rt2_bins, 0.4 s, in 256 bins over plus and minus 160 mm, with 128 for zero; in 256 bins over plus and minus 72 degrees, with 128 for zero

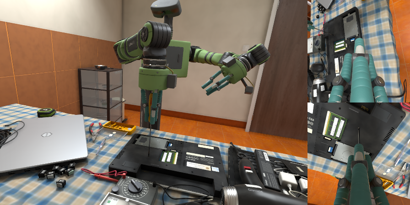R 612 -376 157, 1 0 -100, 27 -96 0, 14. L 546 -98 219, -29 -73 -62, -86 49 -17, 24. Camera 1033 -599 340, -85 46 -27, 46 89 6

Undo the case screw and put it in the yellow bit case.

0 129 128 128 128 128 115 255 128 128 128 128 128 128 195
